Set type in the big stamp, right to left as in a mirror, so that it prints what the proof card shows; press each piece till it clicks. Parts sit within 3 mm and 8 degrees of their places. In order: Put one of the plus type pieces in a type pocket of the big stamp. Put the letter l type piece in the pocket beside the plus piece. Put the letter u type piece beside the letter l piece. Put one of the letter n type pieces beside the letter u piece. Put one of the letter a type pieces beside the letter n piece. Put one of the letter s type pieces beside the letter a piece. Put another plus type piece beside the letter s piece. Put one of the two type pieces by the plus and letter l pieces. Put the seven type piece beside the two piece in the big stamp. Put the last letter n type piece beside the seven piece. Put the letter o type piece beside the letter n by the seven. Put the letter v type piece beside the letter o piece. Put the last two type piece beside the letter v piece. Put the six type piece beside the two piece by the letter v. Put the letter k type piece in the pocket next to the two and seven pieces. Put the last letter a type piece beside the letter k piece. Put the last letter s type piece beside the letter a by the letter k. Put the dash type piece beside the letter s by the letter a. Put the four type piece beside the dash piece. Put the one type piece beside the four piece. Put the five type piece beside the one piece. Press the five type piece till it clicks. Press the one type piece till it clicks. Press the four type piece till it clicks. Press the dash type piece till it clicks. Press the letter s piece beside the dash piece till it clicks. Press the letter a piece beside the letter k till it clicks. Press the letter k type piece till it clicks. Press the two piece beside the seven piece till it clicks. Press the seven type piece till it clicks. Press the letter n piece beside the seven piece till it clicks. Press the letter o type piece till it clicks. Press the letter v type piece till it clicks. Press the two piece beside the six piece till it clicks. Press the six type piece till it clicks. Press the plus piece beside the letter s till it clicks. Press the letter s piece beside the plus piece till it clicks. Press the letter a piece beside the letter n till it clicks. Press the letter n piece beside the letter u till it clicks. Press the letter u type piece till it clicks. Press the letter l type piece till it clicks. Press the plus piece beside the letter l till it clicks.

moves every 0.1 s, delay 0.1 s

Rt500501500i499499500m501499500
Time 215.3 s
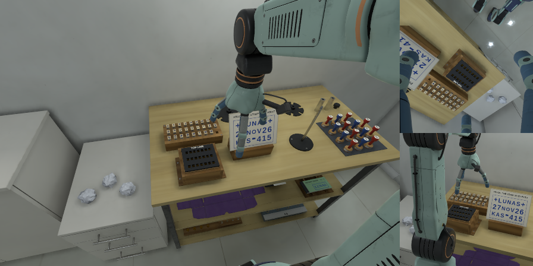C547 R526595339500600499409500459142t500418647i571541647m429541647e544509257

Rt500505500i493496501m507496501
Rt500523506i477487506m523487506
Rt500525505i474485505m526485505
Rt500522503i474485503m526485503
Rt500513500i474485499m526485499
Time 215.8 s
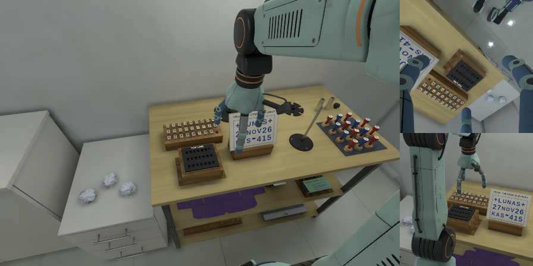C547 R526595339500600499409500459107t500437651i553530651m447530651e544509257

Rt500511499i476486498m524486498
Rt500511498i479488497m521488497
Rt500513496i481489496m519489496
Rt500510496i482490495m518490495
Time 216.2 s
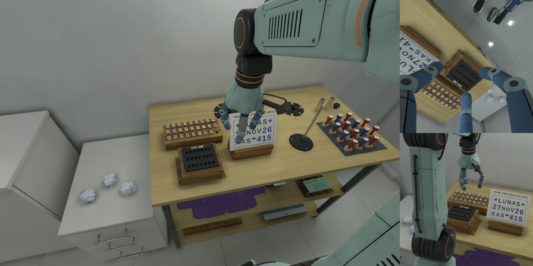C547 R526595339500600499409499459051t500454651i524514650m476514650e544509257

hold
hold
hold
Ri498499499m502499499
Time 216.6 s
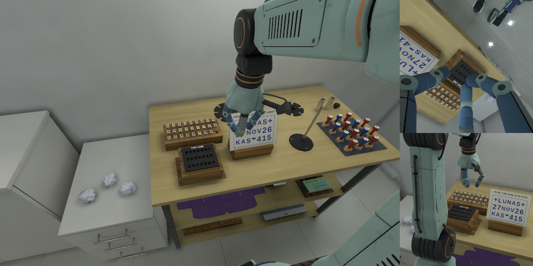C547 R526595339500600499409499459019t500464647i507504646m493504646e544509257

B502502496
B507509487
B513517475
B519524463
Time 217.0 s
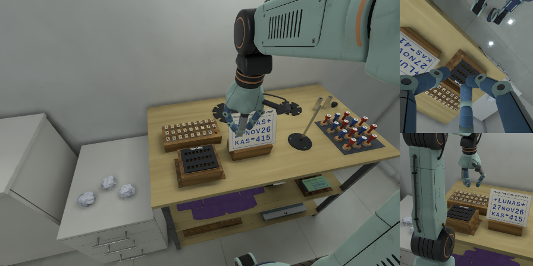C547 R526595339499600499409499459019t500464647i507504646m493504646e544509257

B522528456
B524529454
B523527457
B519523464
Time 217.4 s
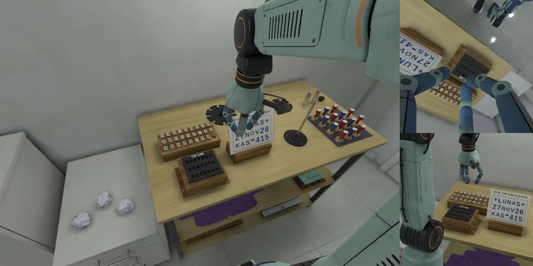C547 R526595339500600499409499459019t500464647i507504646m493504646e546509257

B514517473
B507509485
hold
hold
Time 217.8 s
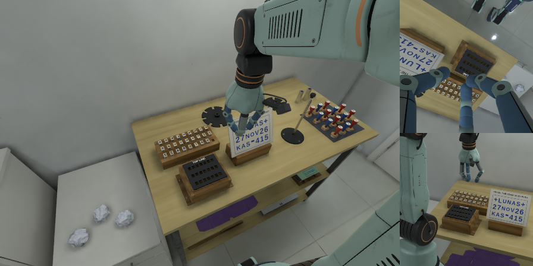C547 R526595338500600499409500459019t500464647i507504646m493504646e544509257

hold
hold
hold
hold
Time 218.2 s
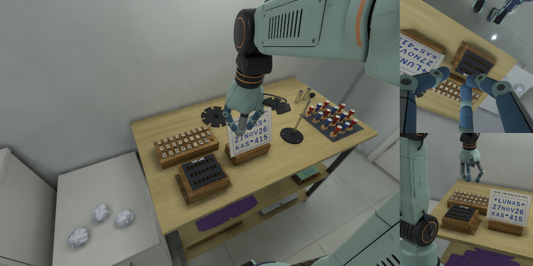C547 R526595339500600499409500459019t500464647i507504646m493504646e544509257

hold
R495502508500507501500
R489505516500515501500
R484507523501517501500
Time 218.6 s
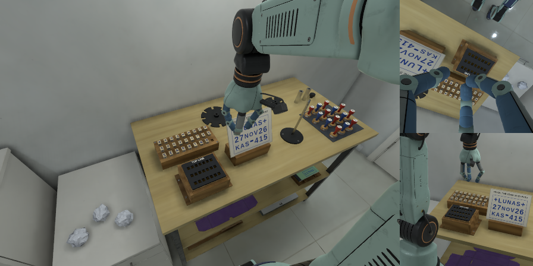C547 R524596342499600499405499469019t500464647i507504646m493504646e543509261

R482508527501517501500
R481509527501517501500
R481510527501517501500
R481511527501517502500
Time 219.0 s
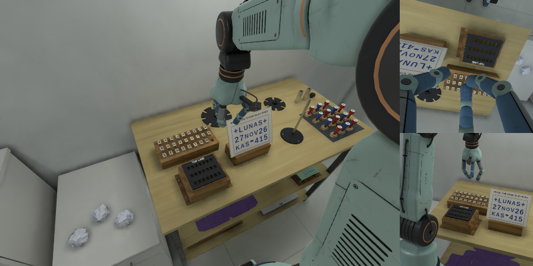C547 R517600352498600500400498491019t500464647i507504646m493504646e540511270

R481512527501517502500
R482513527501517501500
R482514526501516501500
R482516525501517502500
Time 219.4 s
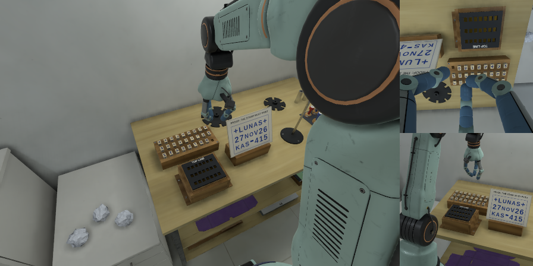C547 R508605364497600501402497517019t500464647i507504646m493504646e536515282

R483517525501517502500
R484518524501517501500
R484520523501517501500
R484522522501517501500
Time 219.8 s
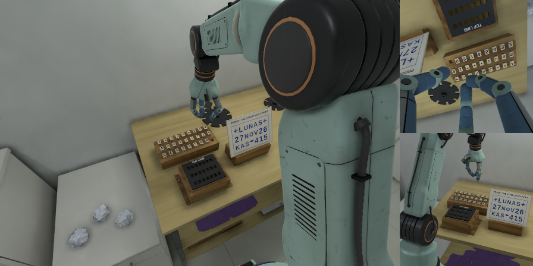C547 R501613375497600503410496542019t500464647i507504646m493504646e531522294

R486523521501517502500
R487525519501516502500
R488527518501517501500
R488528516501517501500
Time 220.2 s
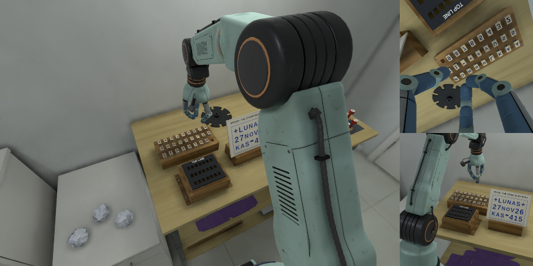C547 R494624384496600505423494564019t500464647i507504646m493504646e527529304

R490530514501517501500
R493532511501517501500
R494533509501517502500
R495532507501516502500
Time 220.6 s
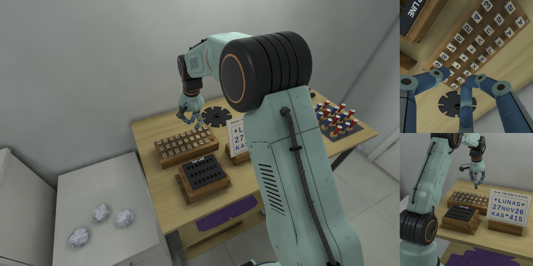C547 R491638389496600506443493582019t500464647i507504646m493504646e523537311

R497532504501515501500
R498524502501509500500
R499515501500503500500
R500508500
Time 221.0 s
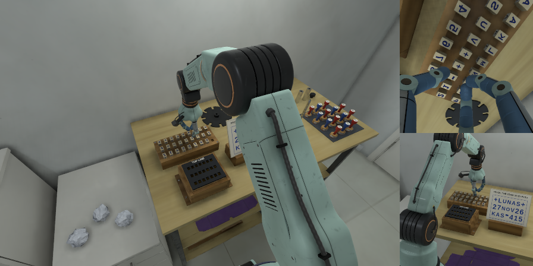C547 R489650391497600508459492591019t500464647i507504646m493504646e520544317

hold
hold
hold
R499509500
R498518501
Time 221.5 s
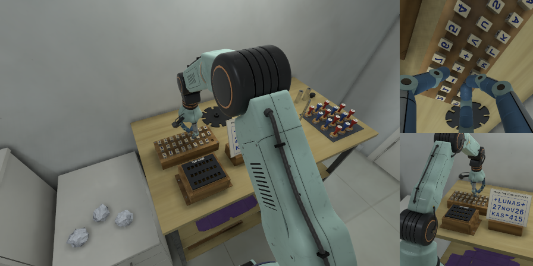C547 R489651391497600508459492591019t500464647i507504646m493504646e520544317

R498519501501500500500
R499515500
R500511499
R501507500
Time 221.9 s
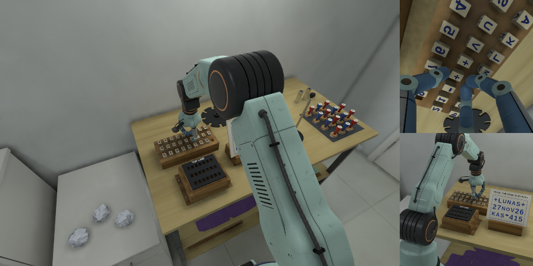C547 R489659391497600508459491591019t500464647i507504646m493504646e518548319

R501503500
Rt500498500
Rt500497500
Rt500496500
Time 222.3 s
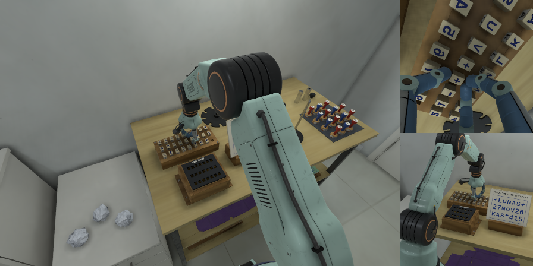C547 R489660391497600508459491591018t500466646i507504646m493504646e519548320

Rt500495500
Rt500495501
R500501499t500495501
Rt500503501i497499501m503499501
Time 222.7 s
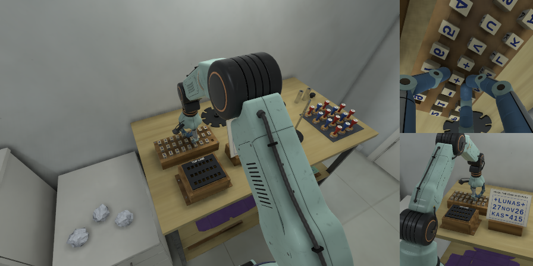C547 R489660392497600508459491591018t500465646i507504646m493504646e519548320

R501501498500499501500
R501501497t500503500i497498500m503498500
Rt500504500
Rt500500501i496498498m504498498
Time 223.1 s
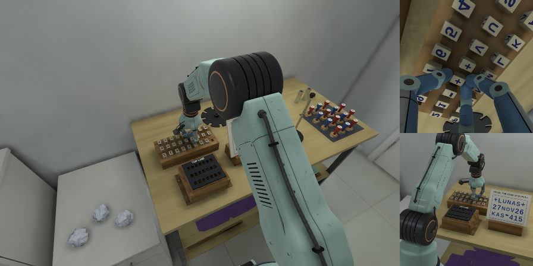C547 R489660391496600508458491590015t500469646i507504648m493504648e519548319

R500500500t500503499i492496495m508496495
R500499500t500506498i488493493m512493493
R500497500t500508497i487493492m513493492
R500494500i487493492m513493492
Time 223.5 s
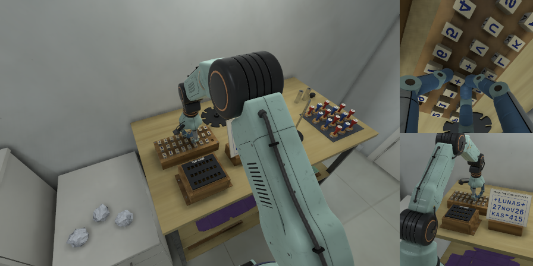C547 R489660391496600508458491590013t500470646i506502647m494502647e519547319

R500490500
R501485498
R505479491
R511478483
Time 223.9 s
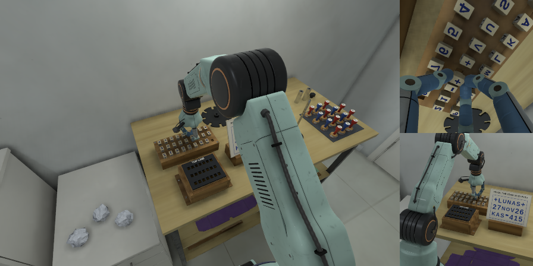C547 R489654390496600509458490590012t500470646i506502647m494502647e520543316

R516483475
R519490469
R520496466
R521499465
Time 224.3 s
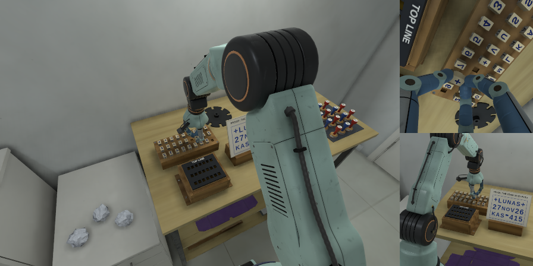C547 R497648378495599509458490590012t500470646i506502647m494502647e525532307

R522500465
R521500466
R517501472
R512501479
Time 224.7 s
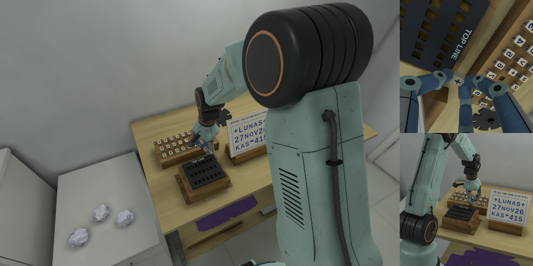C547 R506648363495599509458490590012t500470646i506502647m494502647e530524298

R507503488
R503503495
hold
R500501500
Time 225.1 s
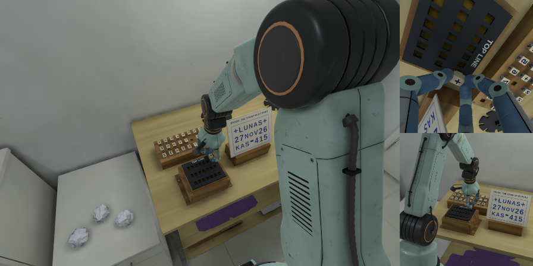C547 R509649359496600509458490590012t500470646i506502647m494502647e531523296

hold
hold
R501504501496501498500
R501507502494501497500
R500506503496500498500
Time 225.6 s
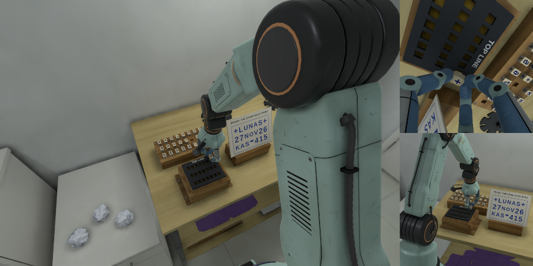C547 R509650359497600506458493591012t500470646i506502647m494502647e530524298

R500504501
R500503500
R500503500
hold
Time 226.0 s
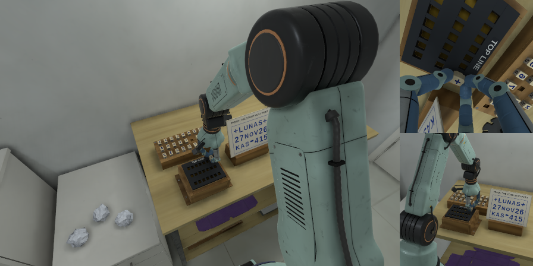C547 R509652359499600503458497591012t500470646i506502647m494502647e529526301

hold
hold
Rt500497500i501502500m499502500
Rt500495500
Rt500494500
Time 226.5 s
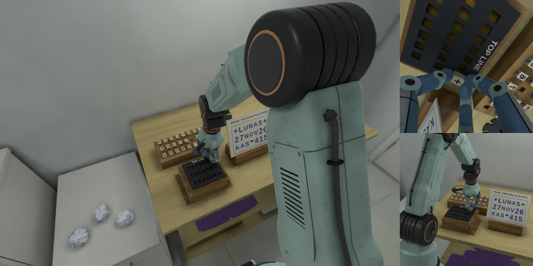C547 R509652359499600503458497591015t500468646i507503647m493503647e529526301

Rt500498500i499500499m501500499
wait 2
Rt500500501i498500499m502500499
hold
Rt500499500
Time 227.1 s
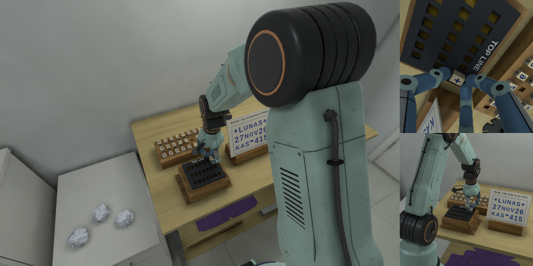C547 R509652359499600503458497591018t500464646i507503646m493503646e529526301

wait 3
R500494500
R499488500
R495487504
R489488511501500501500
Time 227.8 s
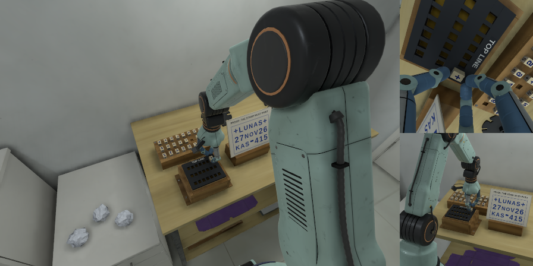C547 R509649359499600503458497591018t500464646i507503646m493503646e529525299

R478493522
R469497530501500500500
R464500535501500500500
R463500536502500501500
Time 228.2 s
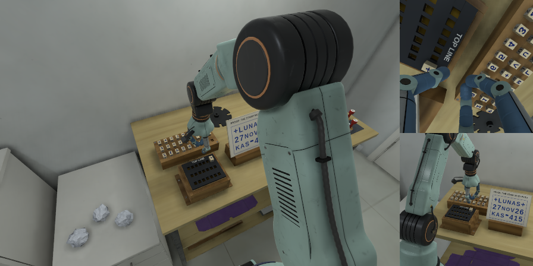C547 R496646372498600504458496591018t500464646i507503646m493503646e524531305

R463500535
R463501535502500501500
R464506535
R467512532502500501500
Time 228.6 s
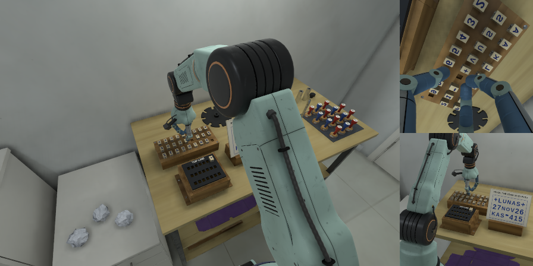C547 R480647387498600505459494591018t500464646i507503646m493503646e516544315

R476520523
R486524513502500501500
R494521506
R499516502
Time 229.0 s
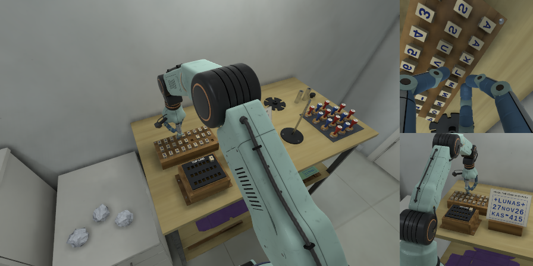C547 R472656394497600507459492591018t500464646i507503646m493503646e511555321

R500511500
R500507500
R500504500
hold
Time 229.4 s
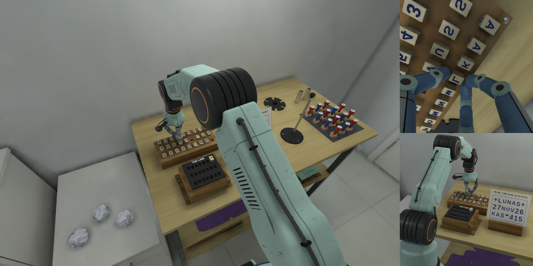C547 R472660394497600507459492591018t500465646i507503646m493503646e510556322

Rt500499501
hold
hold
Rt500498501
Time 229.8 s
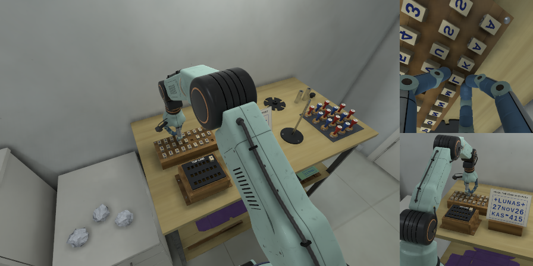C547 R472660394497600508459492591018t500465647i507503646m493503646e510556322

R500500499t500505500i497499500m503499500
R501500498t500506500
R501500497t500506500
Rt500502500
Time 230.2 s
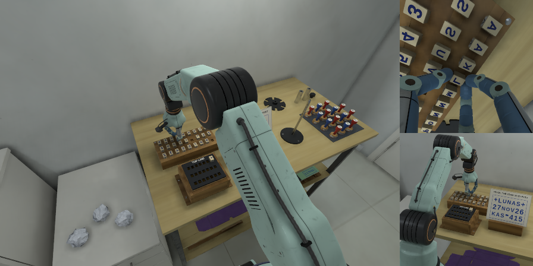C547 R472660394497600508459492591015t500469647i507504648m493504648e511556321

Rt500504498i493496496m507496496
Rt500507497i489494493m511494493
R500499500t500509497i487493492m513493492
R500496500
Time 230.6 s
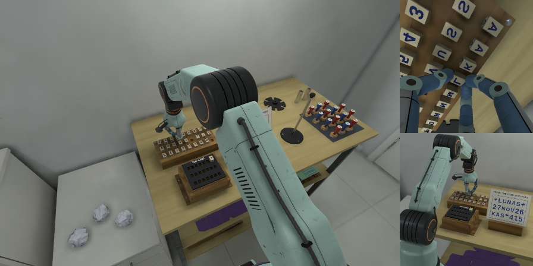C547 R472660393497600508459492591012t500471646i506503647m494503647e511556321

R500492500t500509497i487493492m513493492
R500488500
R502483498
R506476494
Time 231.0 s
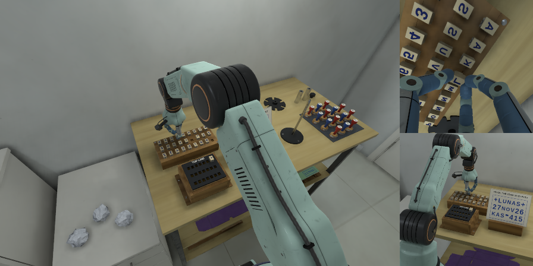C547 R473655393497600508459492591012t500471646i506503647m494503647e512553320

R513474486
R522479475
R529486468
R531494465
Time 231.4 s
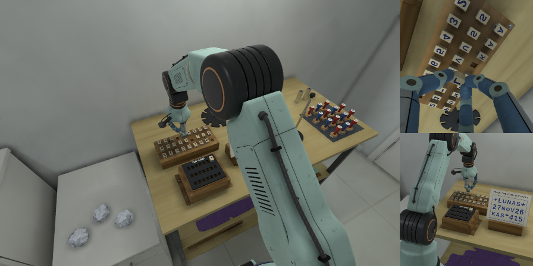C547 R482645384496600508459491591012t500471646i506503647m494503647e518539311

R532499464
R532500464
R532500464499500500500
R532500464
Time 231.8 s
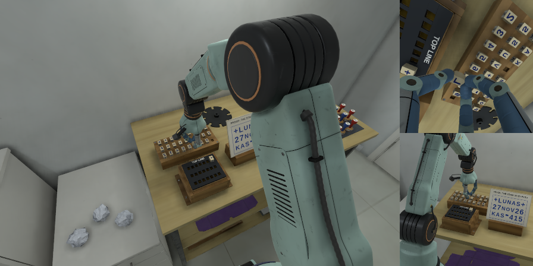C547 R496645368496600508459491591012t500471646i506503647m494503647e525527301

R528503469
R520509478
R511512488
R504510495
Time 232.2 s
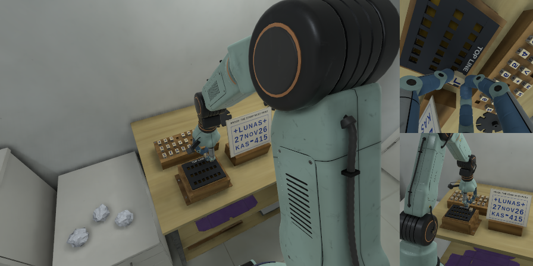C547 R505648358496600508459491591012t500471646i506503647m494503647e529523296

R501505499
R500502500499500500500
hold
hold
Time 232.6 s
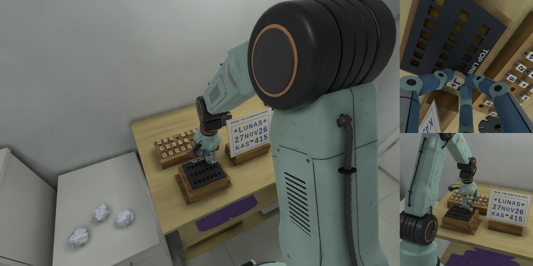C547 R505650357496600507459492591012t500471646i506503647m494503647e529524297

hold
R500502500499500499500
R501504501498500498500
R500504501
R500503501
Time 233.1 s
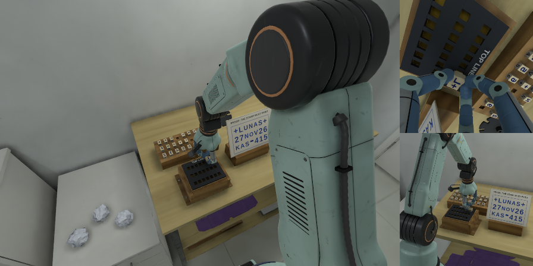C547 R506651357498600505458494591012t500471646i506503647m494503647e528525298

R500503500
R500503500
hold
hold
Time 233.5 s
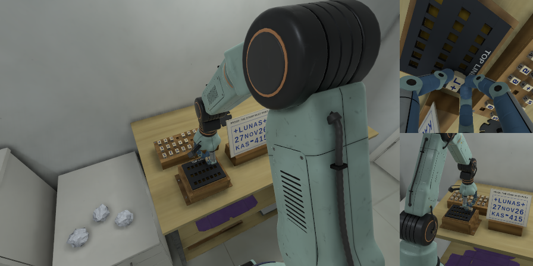C547 R506652357498600505458495591012t500471646i506503647m494503647e528525299

hold
Rt500494500i501501500m499501500
Rt500495500
Rt500495500
Rt500497500i499500499m501500499
